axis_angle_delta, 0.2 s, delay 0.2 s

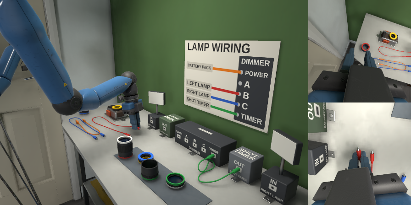R 533 -230 44, 1 -15 -99, -100 0 -1, 11. L 483 318 276, 70 -14 -70, -20 -98 0, 30. Base. Camera -183 -865 448, 77 57 -29, 59 -81 -2

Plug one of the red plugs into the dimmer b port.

right position: -2.0 -9.9 1.9; rotation: -0.01 0.01 1.00 23.7; gripper: 0.0
left position: 0.0 0.0 0.0; rotation: 0.34 0.91 -0.25 0.1
